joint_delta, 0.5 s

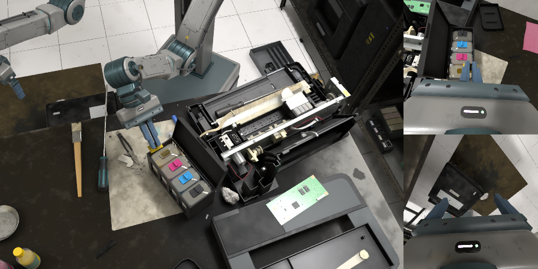R joints 47 0 67 0 -114 0, 724 -240 58, 0 0 -100, 0 -100 0, 110. L joints 40 -5 91 -45 -103 44, 704 336 180, 32 63 -71, 90 -44 1, 5. Torso joints 686. Camera 1113 677 1126, -45 -22 -86, -49 87 4

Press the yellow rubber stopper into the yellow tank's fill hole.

L481513543495471496495
